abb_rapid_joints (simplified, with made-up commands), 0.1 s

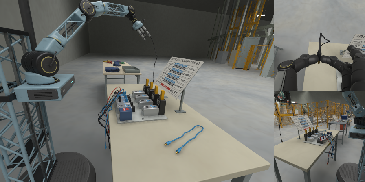R joints -55 42 -32 45 1 65 125, 823 551 1416, 60 3 -80, 3 -100 -1, 4, tips 0 -15 158, 30 95 176, 0 12 160, -30 95 177. Torso joints 553. Base. Camera 417 -839 1309, 24 92 -32, 97 -23 5
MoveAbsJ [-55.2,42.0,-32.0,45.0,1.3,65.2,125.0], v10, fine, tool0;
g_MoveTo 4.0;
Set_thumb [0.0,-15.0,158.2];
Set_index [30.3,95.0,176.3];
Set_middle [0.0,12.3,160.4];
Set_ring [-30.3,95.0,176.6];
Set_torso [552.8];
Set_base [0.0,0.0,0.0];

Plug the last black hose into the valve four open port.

MoveAbsJ [-52.6,45.4,-32.0,38.2,1.6,66.8,125.0], v300, fine, tool0;
g_MoveTo 0.0;
Set_thumb [0.0,4.0,145.0];
Set_index [30.3,95.6,175.5];
Set_middle [0.0,-18.4,136.6];
Set_ring [-30.3,95.5,175.8];
Set_base [-0.1,0.0,0.0];
